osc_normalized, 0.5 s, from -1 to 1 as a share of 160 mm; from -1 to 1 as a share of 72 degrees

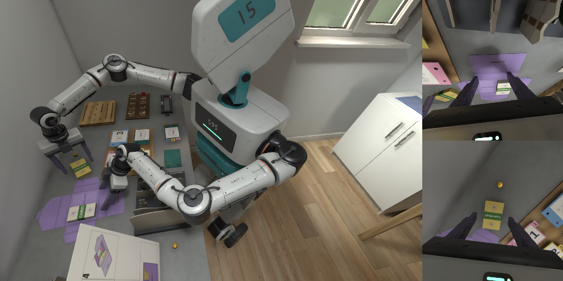R 565 -362 860, 0 0 -100, -100 -4 0, 92. L 537 -165 838, 53 -15 -84, 28 96 0, 83. Base. Camera 493 339 1569, -49 -48 -72, -76 65 9

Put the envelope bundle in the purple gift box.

[-0.005, -0.002, -0.164, 0.000, 0.000, 0.000, -0.43, 0.000, 0.000, 0.000, 0.000, 0.000, 0.000, -0.31, 0.000, 0.000, 0.000]
